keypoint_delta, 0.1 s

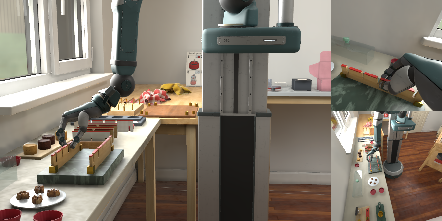R -276 286 1212, -15 84 -51, -99 -9 14, 6, tips 14 37 124, 21 58 125, 4 58 125. Base. Camera 356, 0 16 99, 100 1 0

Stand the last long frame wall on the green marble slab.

R500499500504501499495500501t500499500i500501500m500502500
